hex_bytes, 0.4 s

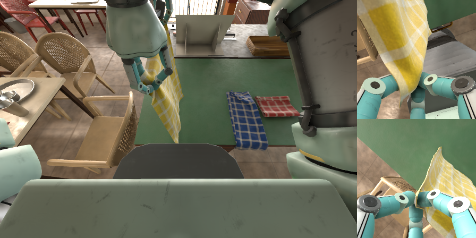R -65 168 489, 1 97 24, 17 23 -96, 0, tips 0 -9 143, 6 4 143, -7 3 143. L -66 200 215, 0 100 0, 99 0 17, 0, tips 0 8 143, 5 -3 142, -6 -1 142. Base. Head 0 58. Camera 1389, 0 85 53, 100 0 0

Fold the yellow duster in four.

7FF8028027FF8097FECED8008008008008008008008008007FF80C8007F77FF800D03800800800800800800800800800800805800800800
